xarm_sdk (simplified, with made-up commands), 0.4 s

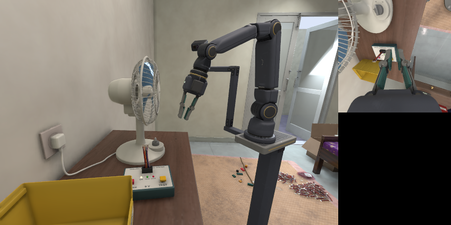R 508 -47 195, 31 -9 -95, -85 41 -32, 12. Camera 811 411 349, -45 -85 -26, -88 47 1
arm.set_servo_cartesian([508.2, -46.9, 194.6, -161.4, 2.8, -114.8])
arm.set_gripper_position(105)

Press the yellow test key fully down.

arm.set_servo_cartesian([568.0, 11.5, 143.4, -156.5, 0.8, -108.0])
arm.set_gripper_position(0)
